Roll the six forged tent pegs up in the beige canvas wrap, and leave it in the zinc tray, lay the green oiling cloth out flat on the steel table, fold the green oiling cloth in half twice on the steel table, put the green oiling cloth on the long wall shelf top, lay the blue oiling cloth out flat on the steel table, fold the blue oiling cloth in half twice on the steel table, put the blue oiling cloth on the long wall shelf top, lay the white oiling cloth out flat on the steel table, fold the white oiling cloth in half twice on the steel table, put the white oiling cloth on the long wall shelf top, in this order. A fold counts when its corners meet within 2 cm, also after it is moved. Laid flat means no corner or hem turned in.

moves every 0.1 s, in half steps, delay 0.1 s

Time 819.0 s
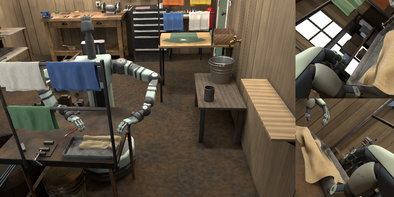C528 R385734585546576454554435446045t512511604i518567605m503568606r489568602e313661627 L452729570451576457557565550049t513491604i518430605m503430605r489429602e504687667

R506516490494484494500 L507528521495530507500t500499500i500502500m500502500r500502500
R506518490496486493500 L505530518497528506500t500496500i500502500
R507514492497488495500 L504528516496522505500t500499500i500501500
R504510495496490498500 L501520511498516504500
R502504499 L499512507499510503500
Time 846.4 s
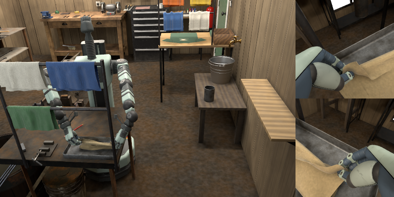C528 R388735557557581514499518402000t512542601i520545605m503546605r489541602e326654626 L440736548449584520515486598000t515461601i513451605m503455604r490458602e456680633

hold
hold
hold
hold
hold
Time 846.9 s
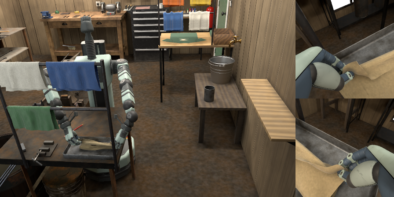C528 R388735557557581514499518402000t512542601i520545605m503546605r489541602e327654626 L440736548449584520515486598000t515461601i513451605m503455604r490458602e456680633

hold
hold
hold
hold
hold
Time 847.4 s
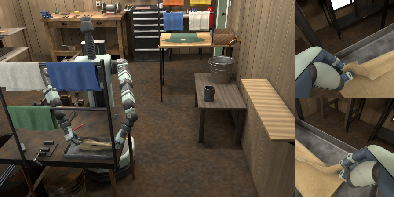C528 R388735557557581514499518402000t512542601i520545605m503546605r489541602e327654626 L440736548449584520515486598000t515461601i513451605m503455604r490458602e456680633

hold
hold
hold
hold
hold
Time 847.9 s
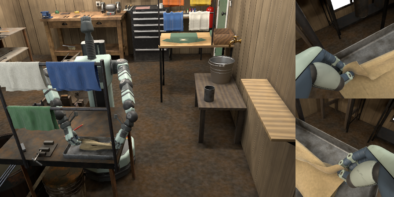C528 R388735557557581514499518402000t512542601i520545605m503546605r489541602e327654626 L440736548449584520515486598000t515461601i513451605m503455604r490458602e456680633

hold
hold
hold
hold
hold
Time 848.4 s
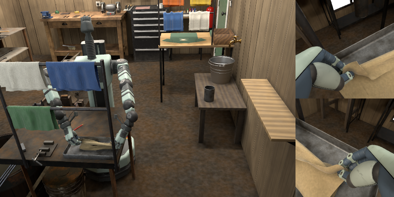C528 R388735557557581514499518402000t512542601i520545605m503546605r489541602e327654626 L440736548449584520515486598000t515461601i513451605m503455604r490458602e456680633

hold
hold
hold
hold
hold
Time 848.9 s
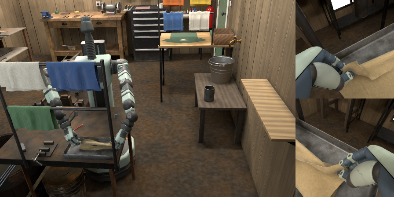C528 R388735557557581514499518402000t512542601i520545605m503546605r489541602e327654626 L440736548449584520515486598000t515461601i513451605m503455604r490458602e456680633

hold
hold
hold
hold
hold
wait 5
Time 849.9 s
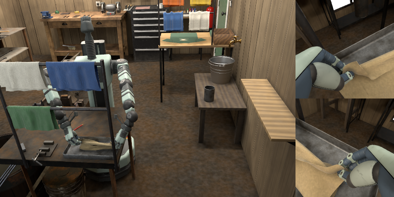C528 R388735557557581514499518402000t512542601i520545605m503546605r489541602e327654626 L440736548449584520515486598000t515461601i513451605m503455604r490458602e456680633

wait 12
R497498502497498502500 L501500506497500499500
R497500502495498503500t504516491i496487494 L501500506496500500500t500484492i503516494m501505498
R498500501491496500500t503511495i497490496m500494497r500502500 L501502506491502500500t500488494i503514495m501504498
R497500499487496501500t502498501i499497499m500498499r500505500 L502502503487504501500t499489496i502513496m500503499
R496502498483494503500t503489504i500502501m501501500r500507500 L500502504484506500500t497494498i501510497m500501499r500499500
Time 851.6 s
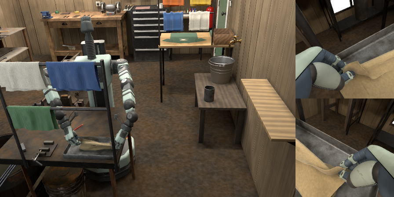C528 R388735556556582510501512401000t510542601i518546605m503547606r489543602e326654626 L440737547449585515517492598000t517462602i516451606m504455604r490458602e460680633

R498500497482492501500t503488504 L498500504482506501500t496502501i501504499m500498500r499495500
R501500497480492502500t502487503i499504500m500503500r500505500 L498500504482508501500t496509502i502500499m500495500r500493500
R502500499480492502500t501495501i500501500m500501500r500502500 L495500503480508502500t496508502m500497501r500495500
R503498501480492502500t500496500i500503500m500504500r500504500 L495500503480506502500t497510502i501497500m500495501r500493500
R502498499479494500500t500501500i501500500m500501500r500501500e492514498 L496498505480506502500t499504500i500498500m500498500r500497500
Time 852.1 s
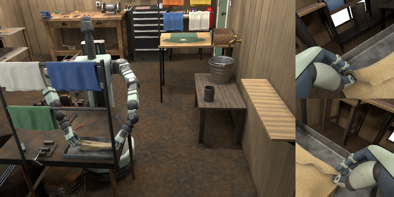C528 R388736554554584500508495400009t513528605i517550606m504550605r489550602e325655626 L440737546449586504522509597008t513471605i518451605m504450605r490451602e471681637

R503498501479496503500t500497500i500503500m500504500r500504500 L494496506479506500500t500505500i500496500m500496500r500495500
R501498502477496504500t500500499i500501500m500501500r500501500 L493498504477506499500t500501500i500499500m500499500r500499500
R503496501475498505500t500497500i500504500m500503500r500504500 L493496504474504499500t500503500i500496500m500496500r500496500
R503496501475498505500t499500500i500501500m500500499r500500499 L494496506474504499500t500501500i500498500m500498500r500498500
R505494502475498505500t500496500i500503500m500503500r500503500 L494494506476504498500t500504500i500495500m500495500r500495500
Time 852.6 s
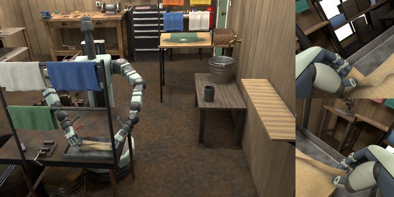C528 R388735554551585485511476404014t513526605i518553606m503553605r489553602e324656626 L438737546449586489527527592016t513475605i518447605m504446605r490446602e478684641

R504494502475498505500t500499500i500501500m500501500r500501500 L493494504476504498500t500502500i500498500m500499500r500499500
R504494502480498505500t500496500i500504500m500504501r500504500 L493496504477504499500t500504500i500496500m500496500r500496500
R504494502481498504500t500499500i500501500m500501500r500501500 L495496503481504499500t500502500i500499500m500499500r500499500
R504494502486498503500t500496500i500504500m500504500r500504500 L496496505486502499500t500504500i500496500m500496500r500496500
R499498503492500502500t500495500i500505500m500505500r500505500 L498496504490502499500
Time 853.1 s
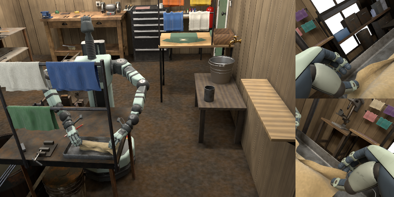C528 R390734553547583469515458411021t513523605i518556606m503556605r489557602e326657625 L437736546450582473530545584025t512479604i518442605m504442605r490441602e484688646

L498496504
L497498502
hold
hold
hold
hold
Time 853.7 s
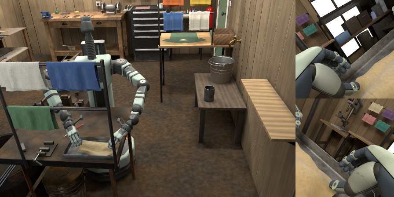C528 R389734553547582468515457411030t512518605i518561606m503561606r489561602e326657625 L437736546450582472531547583030t512481604i518439605m504439605r490439602e484688646

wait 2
R498496501 L498496504501498497500t500501500i500499500m500499500r500499500
R498492501498498501500 L495494503500496496500t500502500
R498488504498496504500 L489488501501494493500t500503500i500497500m500497500r500497500
R496486505498496505500 L485486502503492489500t500502500i500499500m500499500r500499500
R492484507498496505500 L480482502503488485500t500504500i500496500m500496500r500496500
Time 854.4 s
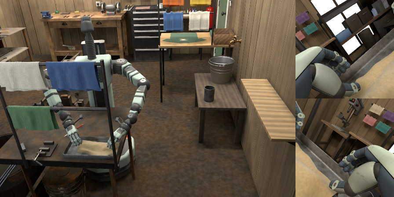C528 R389732553545583468518456412030t512518605i518561606m503561606r489561602e326655626 L435734546455585471530544584034t512484604i518437605m504437605r490437602e485686646

R489482509499496507500 L477484504504486482500t500502500i500499500m500499500r500499500
R488482511498496508500 L474486503504488482500t501504500i500496500m500496500r500496500
R487484514498494508500 L474490503504488482500t501501500i500499500m500499500r500499500
R487486517498492508500t500498500i500501500m500501500r500501500 L472494504502488483500t500504500i500496500m500496500r500496500
R483488519497492511500t500499500i500500499m500500499r501500500 L472496504503490485500t500501500i500499500m500499500r500499500
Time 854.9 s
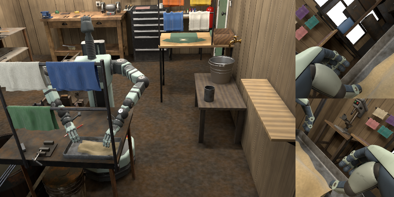C528 R386728556541586469525456414030t512518605i518561606m503561606r489561602e324649628 L429732546473591469526538589042t513487604i518434605m503433605r490433602e483680643

R479490528493490513500t500497500i500502500m500502500r500502500 L469498506503492485500t500504500i500496500m500496500r500496500
R478488533493488513500t500499500i500501500m500501500r500501500 L469500506501494486500t500501500i499499500m500499500r500499500
R475490537495488512500t500497500i500503500m500503500r500503500 L469502506501494486500t500505500i499496500m500496500r500496500
R476492539495488512500t500499500i500501500m500501500r500501500 L472502504502492487500t500501500i500499500m500499500r500499500
R478494538493488513500t500497500i500503500m500503500r500503500 L477502504502494487500t500504500i500496500m500496500r500496500
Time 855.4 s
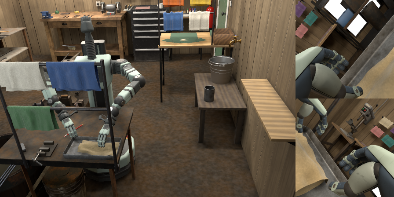C528 R381726563535588468538456419035t512515605i518563605m503563605r490564602e321644631 L423732547486594470525533591049t512491605i517430605m503430605r489429602e478677640

R479496532493488511500 L484502504501494490500t500507500i500494500m500494500r500494500
R481500527493490508500 L493504504t500509500i500491500m500491500r500491500e490508494
R483504526494490506500 L496508505
R483508526494488506500 L498512504
R485510522493488504500 L498514504m500499500
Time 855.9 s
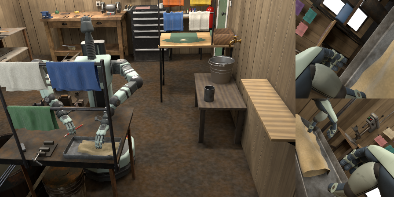C528 R375727572530589466551455427040t512513605i518565605m503565605r490566602e315641634 L420735548492595470523531592068t512500605i518421605m503420605r489420602e473677638

R485512518493490504500 L499514503
R487510514495492503500 L499512503
R493508511 L500508504
R498504508498498501500 L500504504
R498500505498498501500
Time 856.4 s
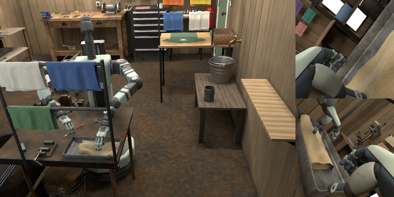C528 R372729575530588464556453432040t512513605i518565605m503565605r490566602e313643634 L419738548492595470523531592068t512501605i518420605m503420605r489420602e473679638

R499500503
hold
hold
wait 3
L503500501
hold
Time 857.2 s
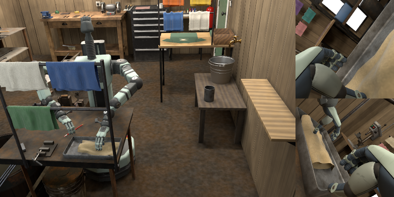C528 R372730575530588464556453432040t512513605i518565605m503565605r490566602e313643634 L420738548492595470523531592068t512501605i518420605m503420605r489420602e473679638

hold
hold
hold
L501502502
L499506503
